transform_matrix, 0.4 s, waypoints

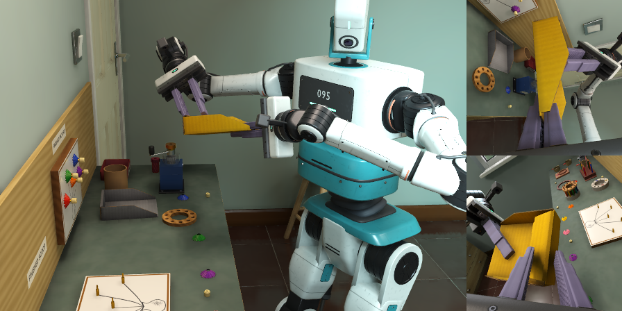R 478 -88 317, 17 85 -49, 69 -46 -56, 33. L 420 8 295, 9 -95 -30, -10 -30 95, 1. Base. Camera 1097 1022 657, -52 -79 -33, -84 54 2
right matrix: 0.702 0.691 0.172 0.478 0.243 -0.460 0.854 -0.088 0.669 -0.558 -0.491 0.317; gripper: 0.033
left matrix: 0.991 -0.100 0.086 0.420 0.051 -0.304 -0.951 0.008 0.121 0.947 -0.296 0.295; gripper: 0.001
base: 0.000 0.000 0.000

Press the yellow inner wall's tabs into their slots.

right matrix: 0.589 0.730 0.346 0.476 0.333 -0.610 0.719 -0.084 0.736 -0.309 -0.602 0.312; gripper: 0.026
left matrix: 0.991 -0.101 0.088 0.420 0.053 -0.303 -0.951 0.008 0.122 0.948 -0.295 0.296; gripper: 0.000
